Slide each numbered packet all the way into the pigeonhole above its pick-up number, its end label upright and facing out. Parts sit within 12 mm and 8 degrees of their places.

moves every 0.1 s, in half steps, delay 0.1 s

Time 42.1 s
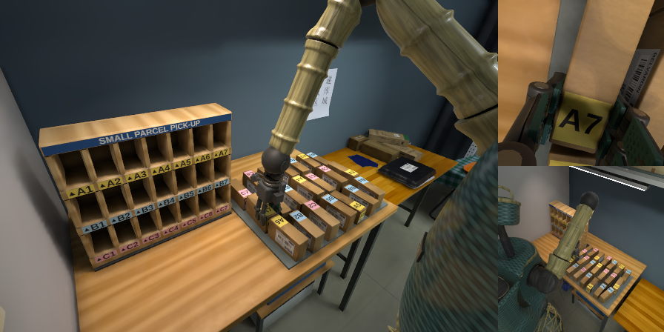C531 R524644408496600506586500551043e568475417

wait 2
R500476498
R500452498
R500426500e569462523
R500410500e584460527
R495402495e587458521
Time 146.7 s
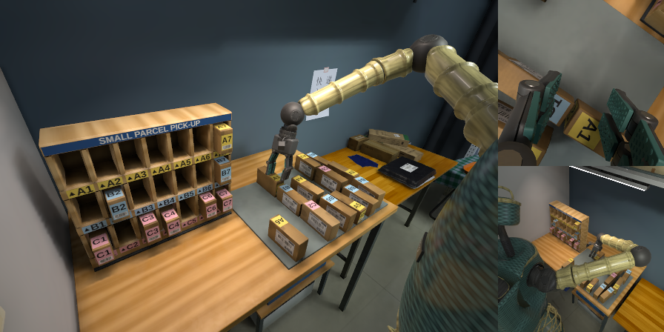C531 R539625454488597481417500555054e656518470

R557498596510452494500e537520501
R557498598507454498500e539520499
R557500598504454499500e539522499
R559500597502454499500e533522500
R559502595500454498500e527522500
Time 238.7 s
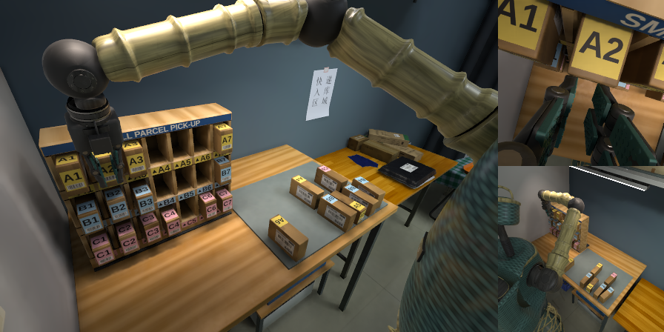C531 R428574361485597521582500557020e541496403

hold
hold
hold
R513500481
R529500466500498500500
R545504474500490500500e521482517
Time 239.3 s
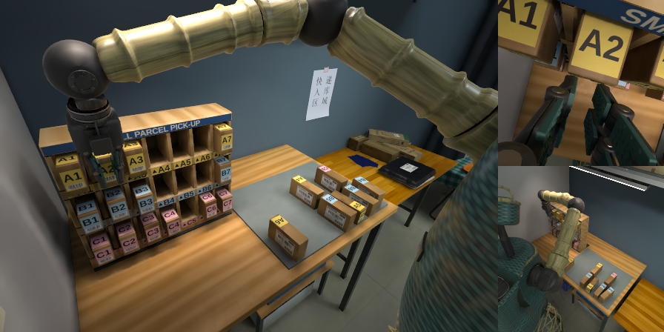C531 R430574358485597521582500557020e542494402

R561508496500484500539e536486546
R581518524498474500500e555488571
R595522542497466497500e571492589
R599524549499462498500e578500595
R597524550499462498500e580506594
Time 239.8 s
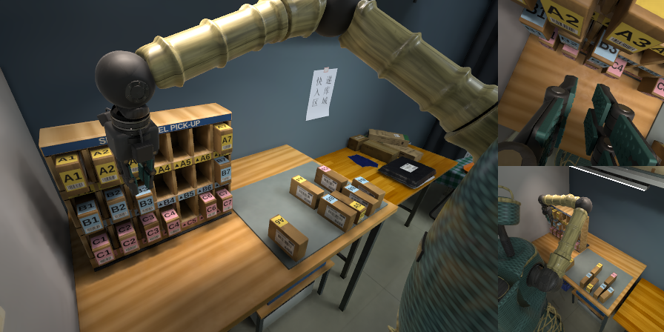C531 R449578362481597517568500574023e558491421

R594526554499460496500e585512593
R593524558499460496500e586518587
R593526559497462495500e591522584
R590526561499462498500e594528580
R590526563499460498500e597532577
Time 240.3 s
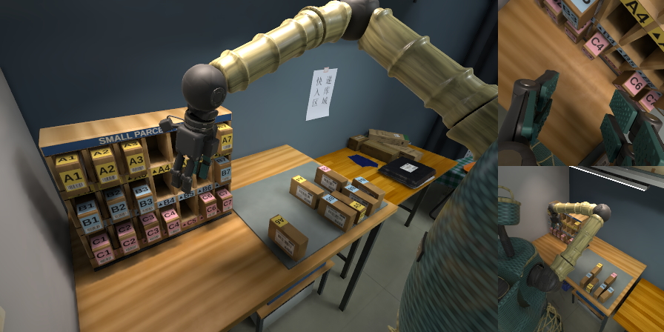C531 R474585377478597509537500593059e582496444

R589526565499458496500e598536571
R585526564499458496500e599538565
R583528565499458498500e603542560
R580526569500458498500e606544555
R579526573501458496500e608548549
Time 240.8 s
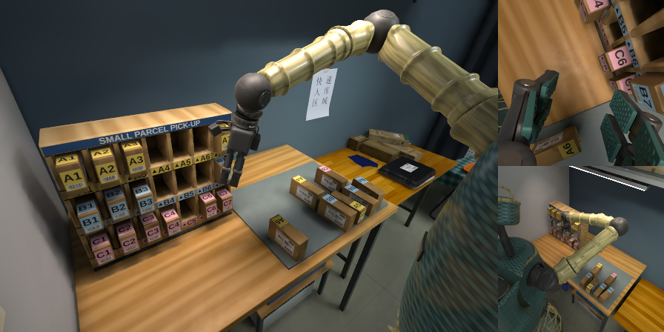C531 R498592395477597499498500600059e610506462

R579528575501456496500e606548540
R574530578500454498500e605548534
R567528580500452498500e599546526
R564528583500452498500e596550521
R559530586500452498500e587548515
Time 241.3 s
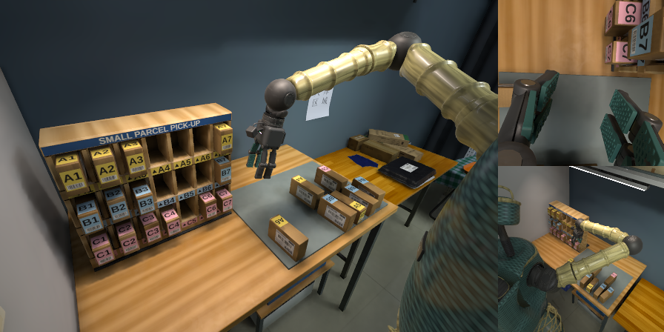C531 R518600416481598491456500590059e639520471

R554530589500450498500e578544511
R552528593502448499500e568540506
R547528594502448499500e559538504
R543528595500448500500
R542528597500448500500
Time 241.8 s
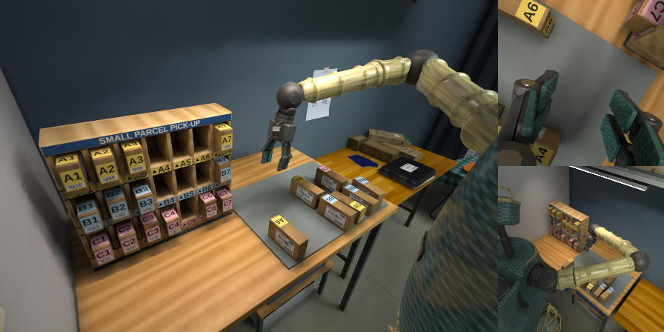C531 R532608442488598484420500560059e657531472

R542528599500448500500
R542524597500448500500e531524499
R547524596500448500500e525528500
R549524594500448500500e523522499
R551522595498448501500e515516499
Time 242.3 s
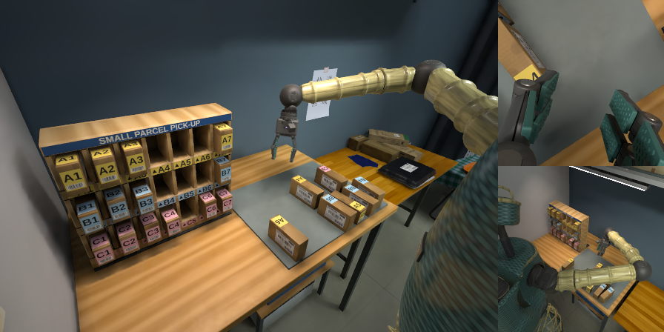C531 R545615468497598478401500515059e665538472

R552524593498448500500e515518499
R554524593498448500500
R554522591498448500500
R555522587498450500500
R551520580500454498500
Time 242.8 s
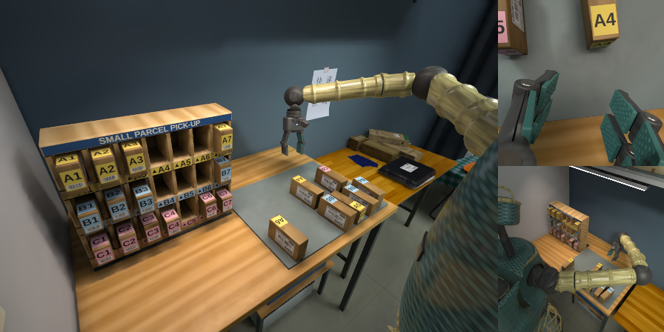C531 R560622494507597476405499468059e668541472

R539516561500464498500
R525510541500474498500e500508500
R513504522502486499500
hold
hold
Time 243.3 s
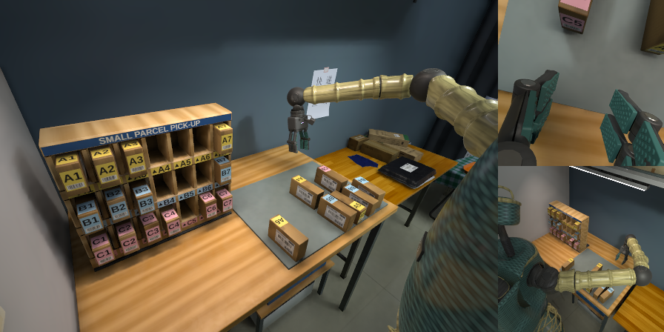C531 R568625507514596478416500446059e667543472

hold
hold
hold
R499498498
hold
hold
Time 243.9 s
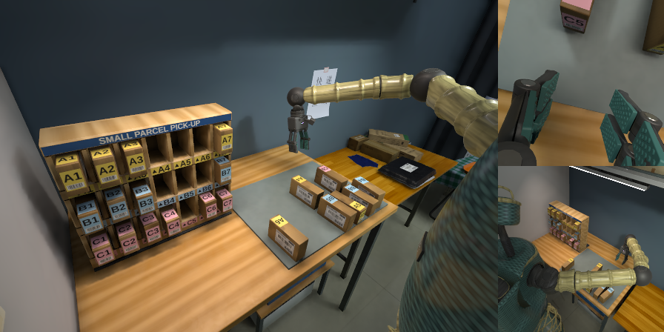C531 R567625506514597478416500446059e667542472

hold
B496500500
B484500500
B468500501
B456500501
B451500501
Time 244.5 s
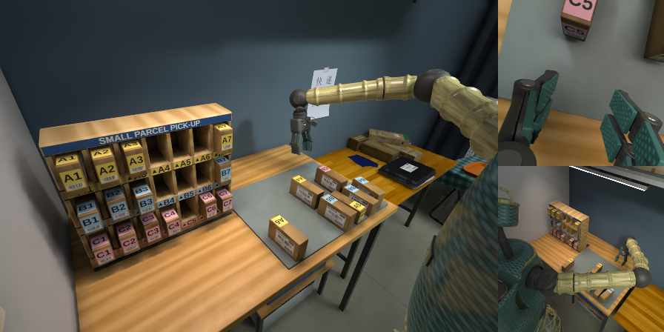C531 R574626501515596478416500446059e676542465

B451500501
B459500501
B471500500
hold
hold
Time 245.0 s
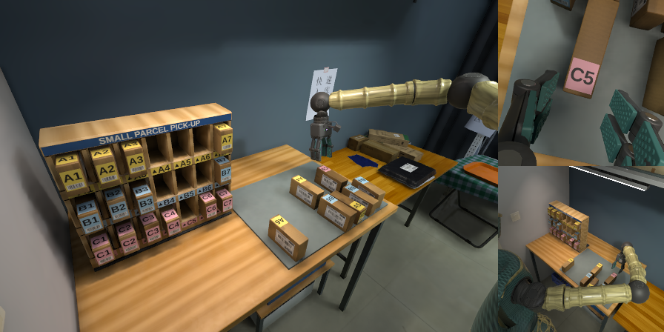C531 R591624487514597479416500446059e691542454

hold
hold
hold
hold
R496500499
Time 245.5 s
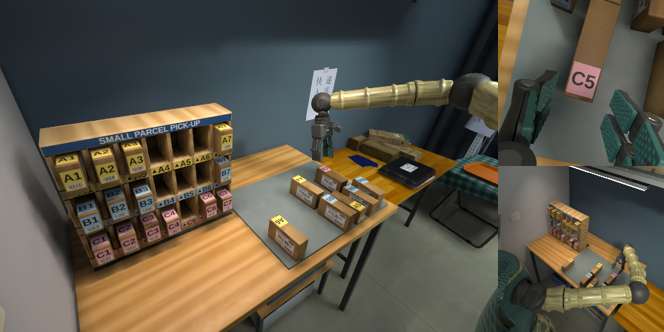C531 R591625487514597478416500446059e691542454

hold
hold
hold
R500512498
R502528499
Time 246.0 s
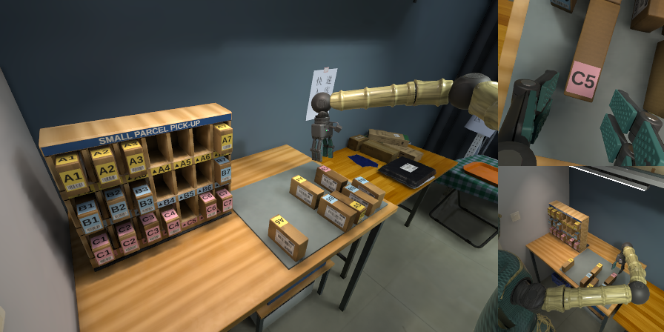C531 R591625488514597478416500446059e690543454

R502542499
R502548499
R500550498
R499550498
R499544498e489518503
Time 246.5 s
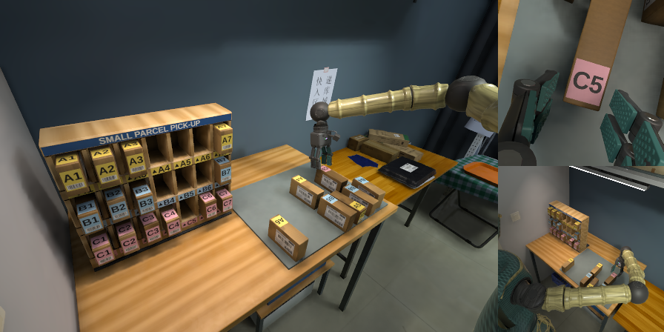C531 R591638488514597478416500446059e688546455

R500536498e493518502
R500520498
hold
hold
R500498500500500500479
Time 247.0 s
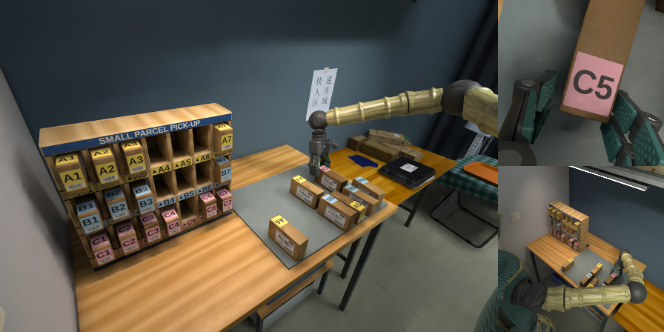C531 R591644488514597478416500446059e687548455

hold
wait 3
R499500498500500500496
hold
hold
R500476498
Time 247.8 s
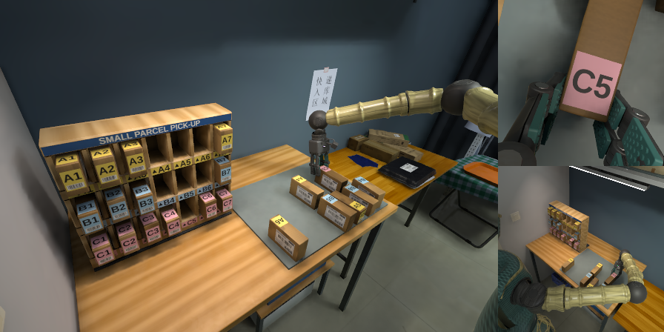C531 R591644488514597478416500446042e687548455

R499452498
R499424498
R497410497e515478496
R496418493500504500500
R490438483500512498500
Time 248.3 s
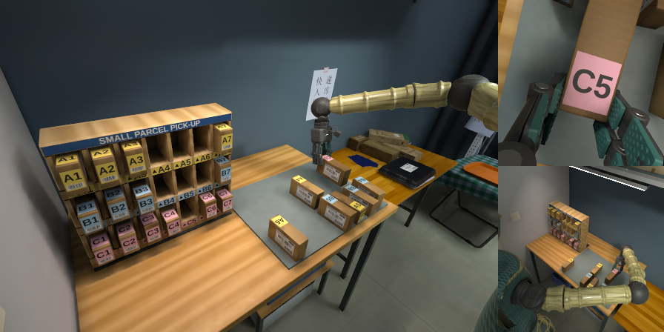C531 R591625487513597479415500448042e691543454

R473456460499526498500
R456472436498542500500
R446482419500552500500e496498501
R441488412498556500500
R440492409498558500500
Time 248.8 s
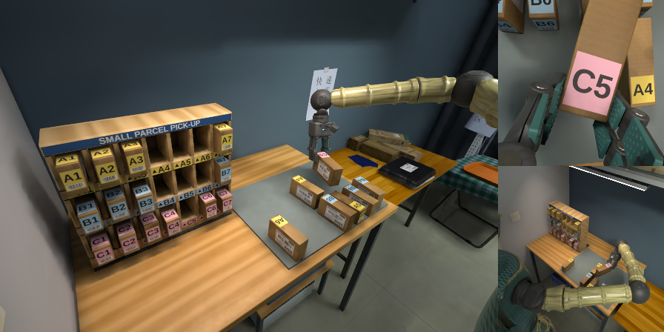C531 R579619470505597475401501483042e690540454

R437494411498558501500
R436494408498558501500e483494502
R436494408498558501500e479498503
R436496408498556501500e479494503
R437496411498556501500e470490503
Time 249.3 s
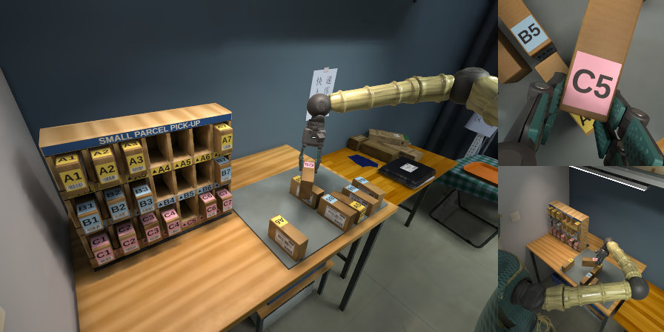C531 R562618446491596475407500536042e686538454

R436496408498558501500
R436496408497558503500
R436498408497558503500e448484502
R435500412497556503500e444480501
R433500412497556503500e433474498
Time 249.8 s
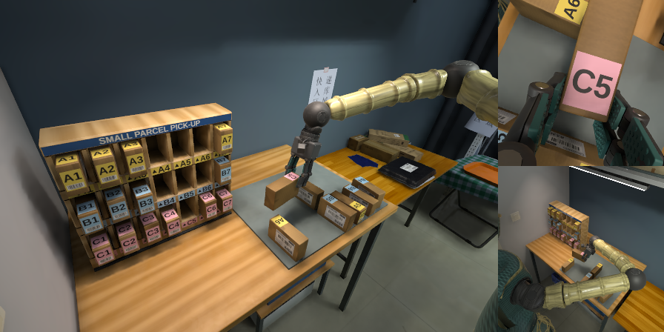C531 R545618423478596483439500579042e673532455

R433500412499556504500e421472495
R432502414499556506500e415476494
R430506413499558506500e400474488
R430512415499556504500e391478484
R430514417499554504500e379482475
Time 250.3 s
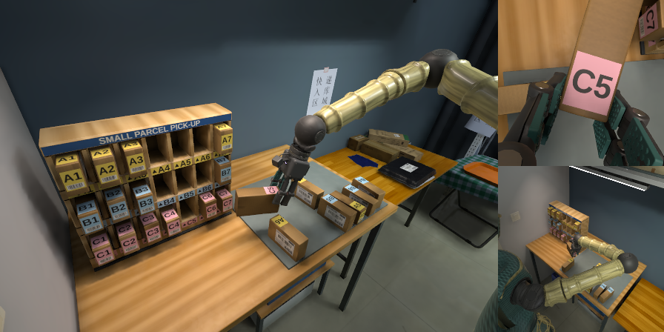C531 R527619400469595496487499599042e647525452

R430516417500554502500e374488469
R433518418500554500500e371492463
R431520421499556498500e365498453
R427522427499556498500e367506445
R424524430499556498500e372510440
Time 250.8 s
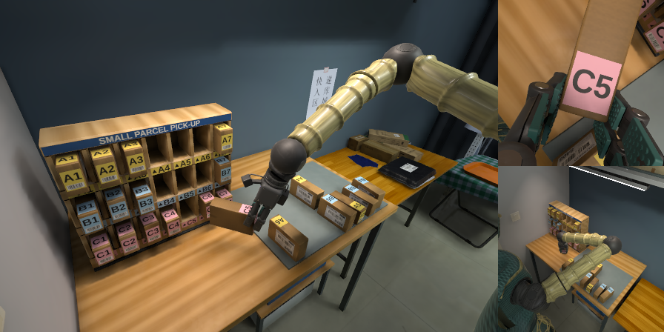C531 R508625379473595512538500592042e612523441

R421524436499558498500e378518435
R421524446499558498500e388522434
R423522454498554500500e403524435
R438518466500542500500e428524450
R456512479500530500500e451516463
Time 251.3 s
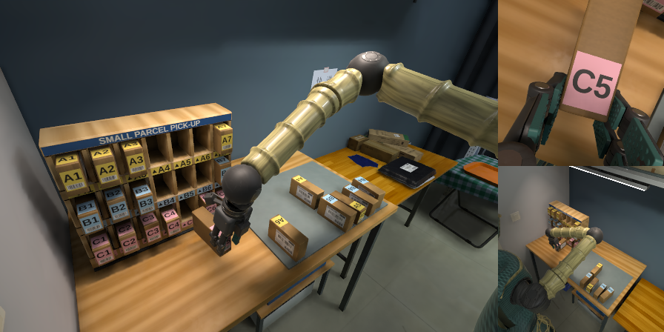C531 R487631364485596522579499561042e583529424

R478506490500516502500
hold
hold
hold
hold
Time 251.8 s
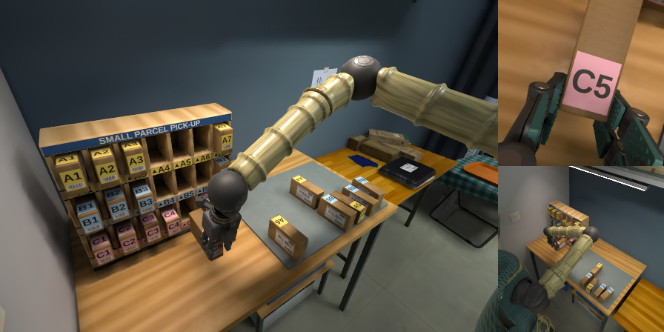C531 R485632364485596522582500557042e580530421

hold
hold
R500500502
R500500502
hold
hold
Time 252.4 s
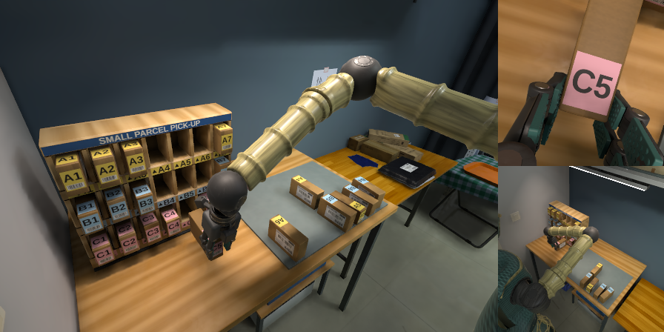C531 R485632364485596522582500557042e580530421

R488496516
R476496531
R469496544e503510505
R465498549e504516507
R464498553
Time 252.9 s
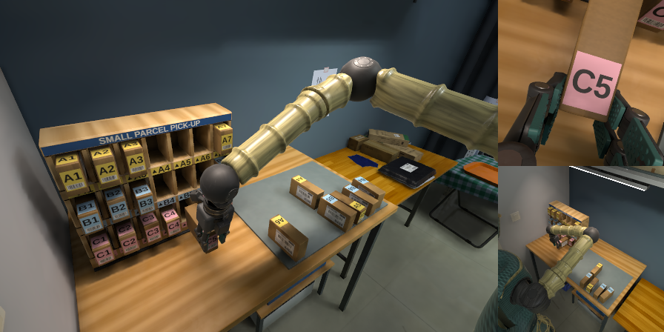C531 R479632373485596522582500557042e581532422

R463500553
R463500553e500512502
R463500553e498516501
R463500553e496514499
R463500549e495510497
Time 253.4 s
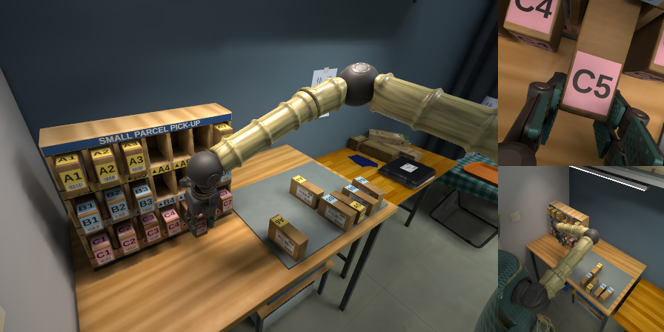C531 R469632387485597521582500557042e580535422

R469504544e495510497
R475504537e493512496
R487504521
hold
R500500500
